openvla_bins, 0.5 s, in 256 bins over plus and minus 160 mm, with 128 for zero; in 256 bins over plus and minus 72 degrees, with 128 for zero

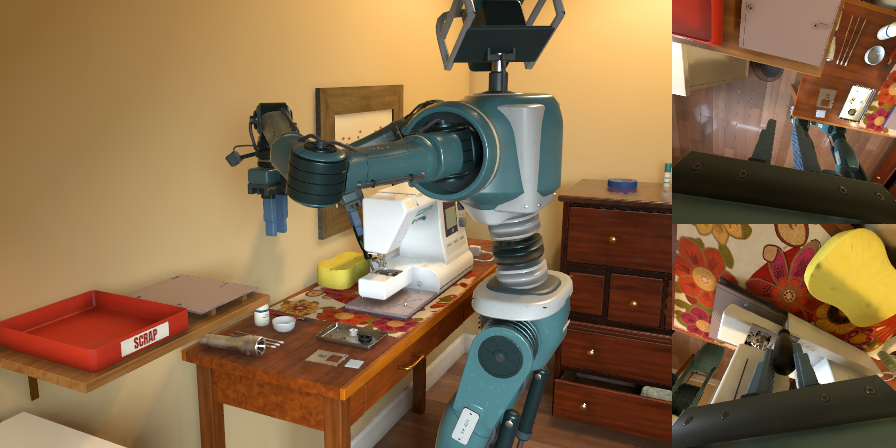R 65 19 1959, 34 92 18, -21 -12 97, 25. L -115 8 1324, 1 98 21, 51 -19 84, 23. Base. Camera 1382, -2 -98 -21

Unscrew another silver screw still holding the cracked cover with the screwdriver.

127 129 127 117 100 122 1 128 128 128 128 128 128 54 128 128 128
